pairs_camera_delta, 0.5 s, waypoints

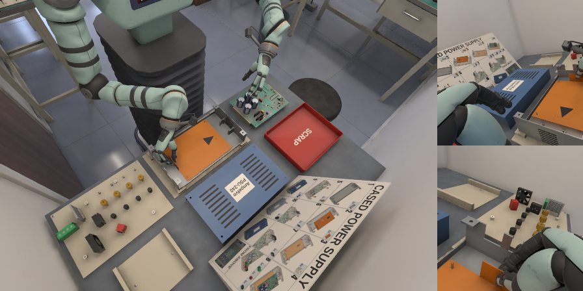R -153 53 752, 26 75 61, -73 56 -39, 0, tips 13 36 103, 18 43 104, 4 43 105. L 101 -207 781, -52 60 61, -16 -77 62, 80, tips 13 7 104, 18 -84 106, 3 -86 105. Base. Camera 731, 8 -47 -88

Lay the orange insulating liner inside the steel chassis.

R: position x=-1 y=+3 z=+6 rotation rx=+0.1 ry=+0.1 rz=+0.0 thumb thumb_x=+0 thumb_y=+9 thumb_z=-4 index index_x=+0 index_y=-6 index_z=-3 middle middle_x=+0 middle_y=-5 middle_z=-3 | L: position x=+0 y=+0 z=+0 grip=+1 thumb thumb_x=+0 thumb_y=+0 thumb_z=+1 index index_x=+0 index_y=-1 index_z=+0 middle middle_x=+0 middle_y=+0 middle_z=+0 | base forward=+0 left=+0 turn_left=+0.0
